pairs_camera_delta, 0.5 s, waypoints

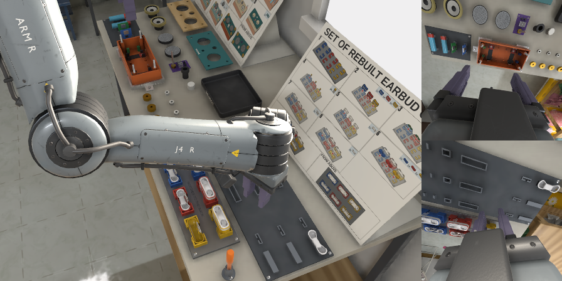R 98 116 848, 0 66 75, 74 50 -44, 29. L -241 -382 1141, 0 66 75, 36 70 -61, 94. Base. Camera 1552, 0 -66 -75

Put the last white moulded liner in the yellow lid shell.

R: position x=+71 y=+24 z=-22 rotation rx=-0.2 ry=-26.1 rz=-29.6 | L: position x=+0 y=+0 z=+0
